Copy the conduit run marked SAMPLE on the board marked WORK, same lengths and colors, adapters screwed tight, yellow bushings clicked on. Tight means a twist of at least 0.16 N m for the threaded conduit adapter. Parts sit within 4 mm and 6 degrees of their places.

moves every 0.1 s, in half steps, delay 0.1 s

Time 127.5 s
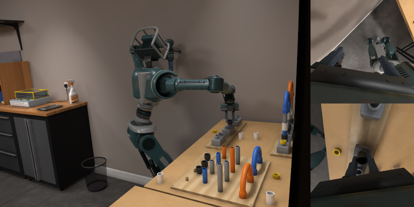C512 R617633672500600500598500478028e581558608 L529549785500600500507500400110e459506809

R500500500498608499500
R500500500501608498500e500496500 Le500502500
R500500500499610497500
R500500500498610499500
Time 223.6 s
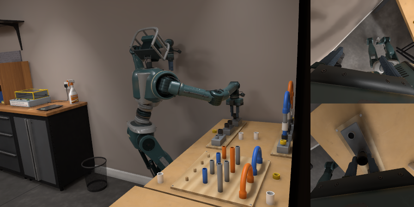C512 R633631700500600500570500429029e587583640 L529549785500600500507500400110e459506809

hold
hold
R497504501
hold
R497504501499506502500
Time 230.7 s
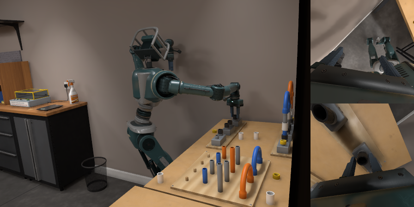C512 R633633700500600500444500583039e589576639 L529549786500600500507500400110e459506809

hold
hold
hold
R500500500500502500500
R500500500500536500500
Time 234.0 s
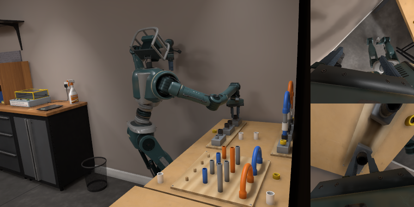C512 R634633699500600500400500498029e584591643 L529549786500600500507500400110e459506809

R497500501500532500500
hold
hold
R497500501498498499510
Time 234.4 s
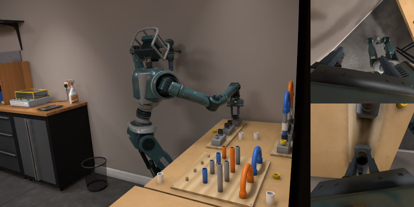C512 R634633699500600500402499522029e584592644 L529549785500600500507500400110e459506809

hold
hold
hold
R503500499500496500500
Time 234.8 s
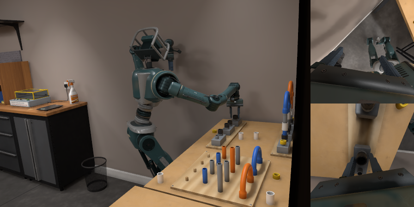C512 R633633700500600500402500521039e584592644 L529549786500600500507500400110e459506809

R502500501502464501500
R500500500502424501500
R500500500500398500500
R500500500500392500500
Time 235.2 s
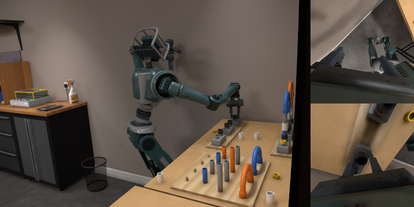C512 R633633700500600500401500485039e584591643 L529549786500600500507500400110e459506809

R501500498499392502500
R501500498499392502500e503492497
R500500500499392502500
R499500502500392500500
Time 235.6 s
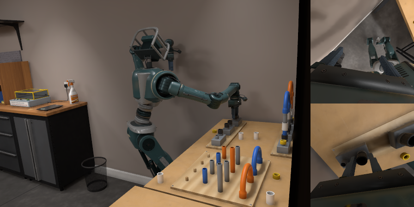C512 R633633699500600500441500419039e586588642 L529549785500600500507500400110e459506809

R500500500500392500500
R500500500499392502500
R500500500501392503500
R500500500501392503500
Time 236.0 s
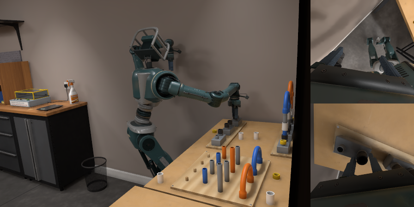C512 R633633700500600500515500401039e586586641 L529549785500600500507500400110e459506809

R500500500500392500500
R500498500500392500500
R500500500499390502500
R501500498499392502500
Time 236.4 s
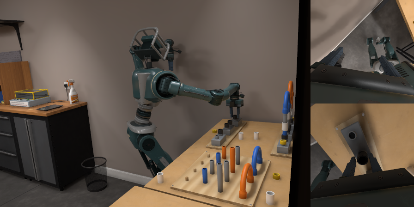C512 R633633700500600500581500441039e587583640 L529549786500600500507500400110e459506809

R500500500501392503500
R500500500502392501500
R500500500500392500500
R500500500500392500500
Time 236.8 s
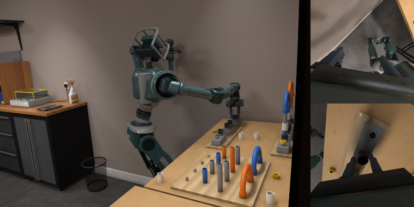C512 R633633699500600500599500516039e588581639 L529549786500600500507500400110e459506809

R500500500499390502500
R500500500499392502500
R500500500499392502500
R500500500499392502500
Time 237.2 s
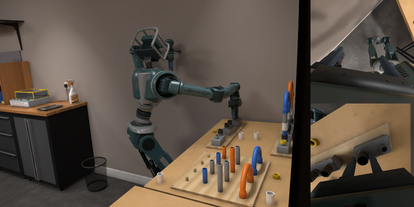C512 R633633700500600500559500581039e588578639 L529549785500600500507500400110e459506809

R500500500500392500500
R502500501500392500500e500500500
R500500500499390502500
R500500500499394502500
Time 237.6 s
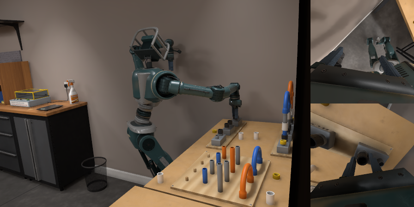C512 R633633700500600500484500599039e589577638 L529549785500600500507500400110e459506809

R500500500500428500500
R500500500500468500500
hold
hold
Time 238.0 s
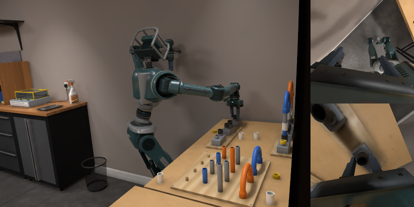C512 R633633700500600500444500583039e589577638 L529549785500600500507500400110e459506809

R500500500500502500461
hold
hold
hold
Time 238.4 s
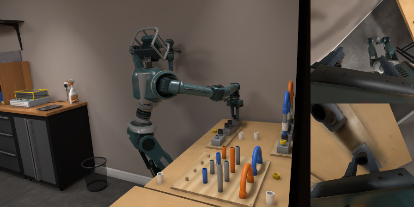C512 R633633700500600500444500583029e589576638 L529549785500600500507500400110e459506809

R500500500500502500500
R500500500500534500500
R500500500500578500500
R500500500500602500500
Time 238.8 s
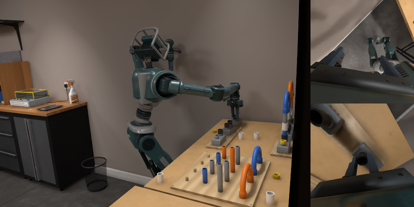C512 R633633700500600500459500591029e589577639 L529549786500600500507500400110e459506809

R500500500501608498500
R500500500501608498500
R500500500501608498500
R501500498501608498500
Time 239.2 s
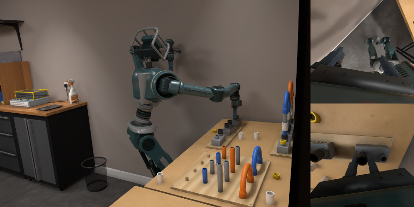C512 R633633700500600500535500594029e589578639 L529549786500600500507500400110e459506809

R501500498499610497500
R501500498499610497500
R499500497499608497500
R499500497499608497500
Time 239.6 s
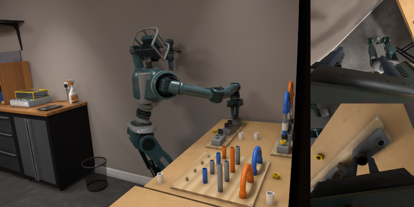C512 R633634700499600500591501541029e588579639 L529549786500600500507500400110e459506809

R499500497499608497500
R499500497499608497500e497516503
R499500497497608497500
R499500497497610497500
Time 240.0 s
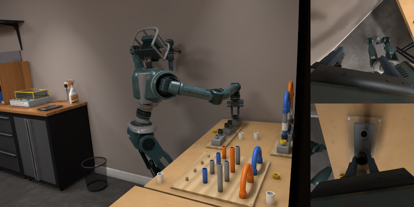C512 R634634700499600501594501465029e588582640 L529549786500600500507500400110e459506809

R499500497497610497500
R497500497497608497500
R497500497496608499500
R496500499496608499500
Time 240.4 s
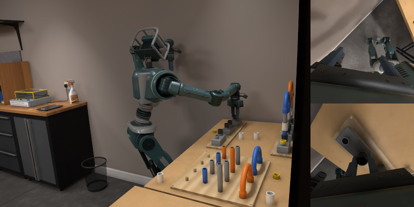C512 R634634700500600501541501409029e587584640 L530549786500600500507500400110e459506809

R496500499496608499500
R496500499498608499500
R496500499498608499500
R496500499498608499500e494520510
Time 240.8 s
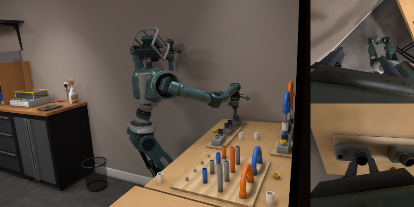C512 R634634700500600501464501407029e586586641 L529549786500600500507500400110e459506809

R496500499498608499500
R497500501498608499500
R497500501498608499500
R497500501498608499500
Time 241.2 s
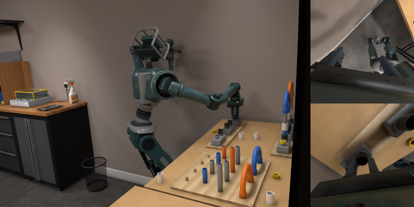C512 R634634699500600501408501460029e585590642 L529549785500600500507500400110e459506809

R497500501498606499500
R497500501498574499500
R497500501497532501500
hold
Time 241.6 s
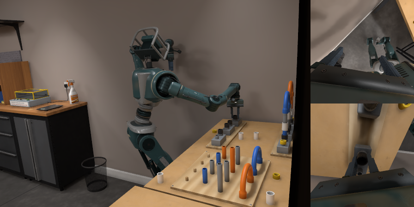C512 R634634699500600501402500521029e584593644 L529549785500600500507500400110e459506809

hold
R497500501498498499510
hold
hold
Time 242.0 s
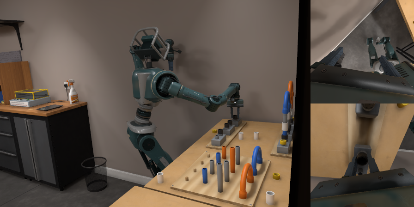C512 R633634700500600501402500521035e584593644 L529549785500600500507500400110e459506809

hold
R503500499499484502500
R501500498499444502500
R500500500500408500500
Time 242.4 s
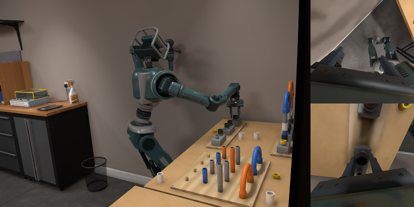C512 R633634700500600500401500512039e584592644 L529549786500600500507500400110e459506809

R500500500500392500500
R500500500499392502500
R500500500499392502500
R500500500499392502500
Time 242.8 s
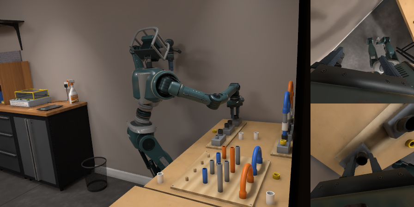C512 R633634699500600500420500440039e585589642 L529549786500600500507500400110e459506809

R500500500502392501500
R500500500502392501500
R500500500500392500500
R500498500499392502500
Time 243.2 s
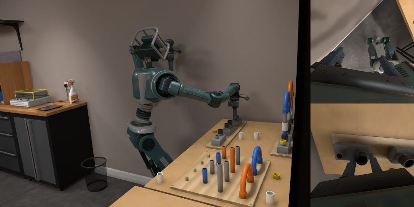C512 R633634700500600500486500401039e586586641 L529549785500600500507500400110e459506809

R500500500499390502500
R502500501500390500500e503494499
R500500500500392500500
R500500500499392502500
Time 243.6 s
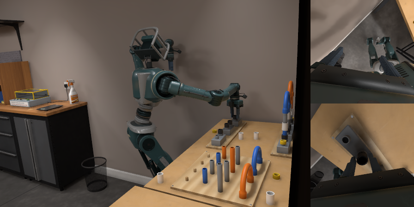C512 R633634700500600500561500420039e587584640 L529549785500600500507500400110e459506809

R500500500499392502500
R500500500499392502500
R500500500501392503500
R501500498501392503500
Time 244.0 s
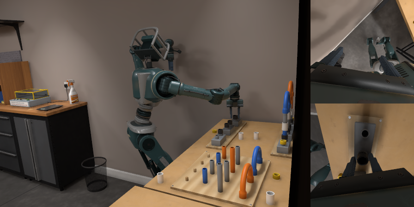C512 R633634700500600500599500487039e588582640 L529549786500600500507500400110e459506809

R501500498500392500500
R500500500500392500500
R499500502499392502500
R500500500499392502500
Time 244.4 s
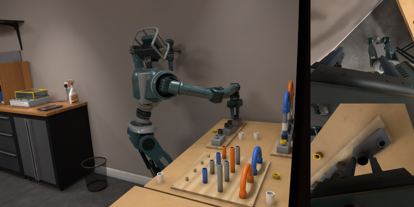C512 R633634699500600500580500561039e588579639 L529549785500600500507500400110e459506809

R500500500500390500500
R500500500502390501500
R500500500499392502500
R500500500499392502500
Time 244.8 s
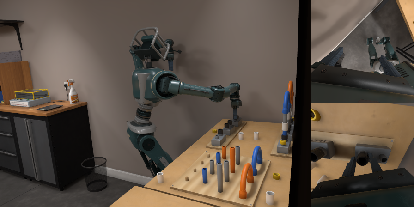C512 R633634700500600500513500599039e589578638 L529549785500600500507500400110e459506809

R500500500499392502500
R500500500500408500500
R500500500500448500500
R500500500
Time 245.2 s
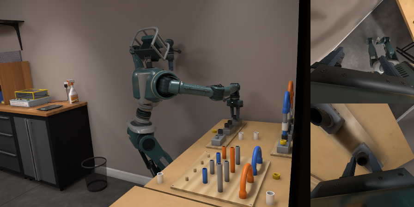C512 R633634700500600500446500584039e589576638 L529549785500600500507500400110e459506809

hold
hold
R500500500500500500461
hold
hold
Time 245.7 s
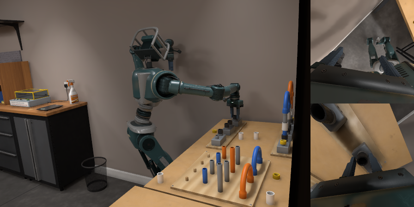C512 R633634700500600500444500583036e589576638 L529549785500600500507500400110e459506809

hold
R500500500500516500500
R500500500500556500500e497512501
R500500500500590500500
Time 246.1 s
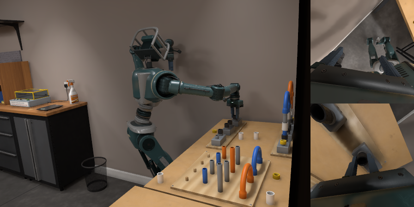C512 R633634700500600500447500585029e589576638 L529549786500600500507500400110e459506809

R500500500500604500500
R500500500501606498500
R500500500501608498500
R501500498501608498500
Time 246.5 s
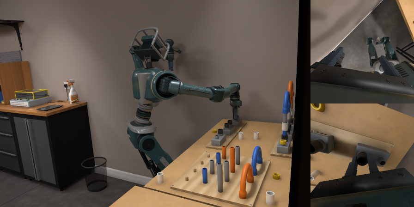C512 R633634700500600500514500599029e588578639 L529549786500600500507500400110e459506809

R501500498499606497500
R501500498499606497500
R501500498499606497500
R499500497499606497500
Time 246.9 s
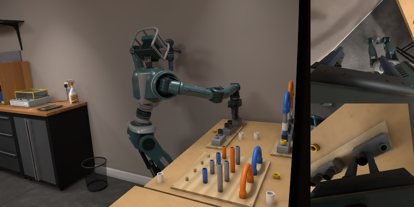C512 R633634700500600500580500561029e588580639 L529549786500600500507500400110e459506809

R499500497499608497500
R499500497499608497500
R499500497499606497500
R499500497499606497500
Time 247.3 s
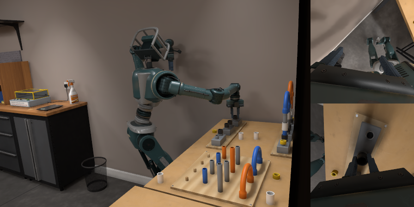C512 R634634700500600500599501487029e588581640 L529549786500600500507500400110e459506809

R499500497499606497500
R499500497499606497500
R497500497499606497500e496518505
R496500499499608497500
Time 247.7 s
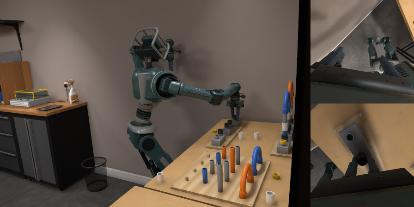C512 R634634700499600501563501422029e587583640 L529549786500600500507500400110e459506809

R496500499498608499500
R496500499498606499500
R496500499498606499500
R496500499498606499500
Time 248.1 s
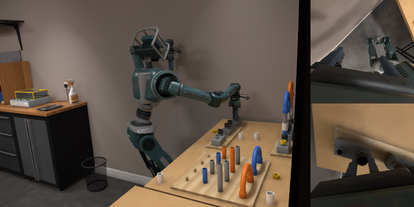C512 R634634700500600501490501401029e586586641 L529549786500600500507500400110e459506809

R496500499498606499500
R496500499498606499500
R497500501498606499500
R497500501498598499500
